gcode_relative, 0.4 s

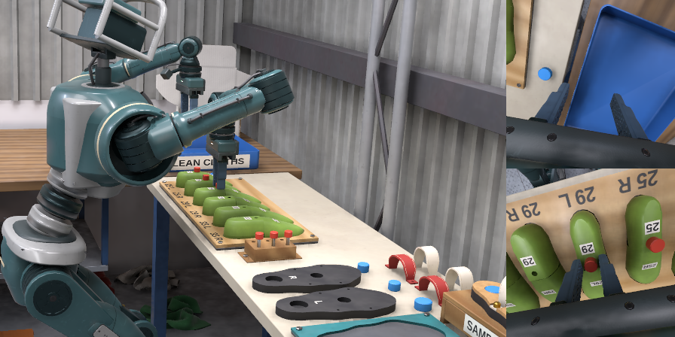R 341 5 68, 0 0 -100, 9 100 0, 24. L 400 390 170, 1 0 -100, 0 100 0, 60. Base. Camera -489 -1890 633, 43 87 -24, 90 -43 5

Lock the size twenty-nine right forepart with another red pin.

T1 G91 G1 X-5.7 Y-41.5 Z21.0
